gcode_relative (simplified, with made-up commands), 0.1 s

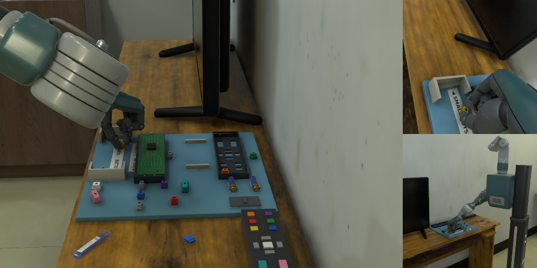R 425 66 27, 6 4 -100, 86 50 7, 0, tips 15 36 124, 16 58 125, 7 43 74, -10 40 66, -21 39 59. Base. Camera 253 -1047 516, 27 88 -39, 95 -30 -1

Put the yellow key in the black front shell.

M100 (thumb) 0.0 1.0 -0.1
M100 (index) 0.5 -1.0 0.1
M100 (middle) 0.1 0.2 -2.3
M100 (ring) 0.4 0.0 -1.5
M100 (little) -0.1 0.4 -1.3
